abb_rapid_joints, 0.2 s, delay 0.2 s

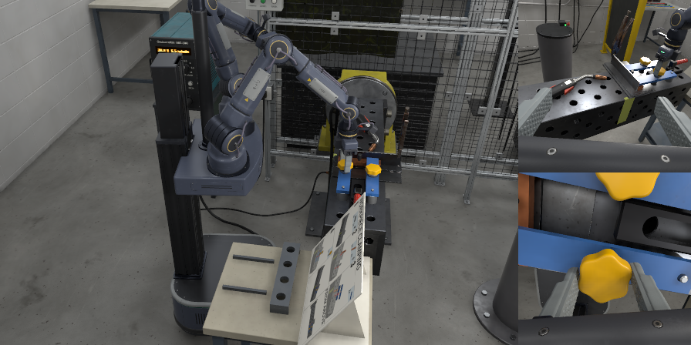R joints -44 48 -53 96 21 52 160, 487 -162 189, 0 0 -100, 15 -99 0, 53. L joints 32 -24 -34 123 48 85 65, 263 339 426, 76 -57 -30, -58 -81 6, 110. Torso joints 520. Base. Camera 278 -1718 1177, -5 83 -55, 100 5 -2
T_ROB_R: MoveAbsJ [-43.5,48.3,-52.7,96.0,20.7,52.4,160.5], vmax, fine, tool0;
T_ROB_R: g_MoveTo 52.7;
T_ROB_L: MoveAbsJ [32.1,-24.1,-34.1,122.8,48.4,84.8,64.6], vmax, fine, tool0;
T_ROB_L: g_MoveTo 110.0;
Set_torso [520.2];
Set_base [0.0,0.0,0.0];

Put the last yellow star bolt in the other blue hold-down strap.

T_ROB_R: MoveAbsJ [-43.5,48.5,-52.6,96.0,20.8,52.3,160.6], vmax, fine, tool0;
T_ROB_R: g_MoveTo 67.7;
Set_base [0.3,0.0,0.0];
